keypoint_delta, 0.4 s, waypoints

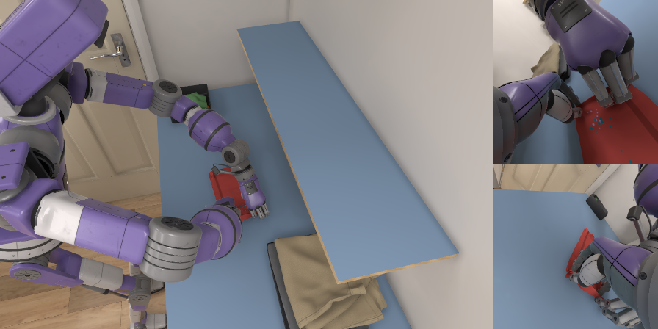R -85 926 545, 18 98 11, -34 -5 94, 4, tips 16 42 123, 21 56 123, 4 65 125, -13 68 122. L 2 925 576, 17 98 4, -36 2 93, 3, tips 18 -43 122, 21 -58 125, 4 -65 125, -12 -68 122. Base. Camera 1700, -2 76 65, 100 3 0

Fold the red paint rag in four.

R499489501499500504502500496t505517493i499485493m500500500r500499500 L500489502502500497499500506t501491497i499515494m500500500r500500500 B500500500
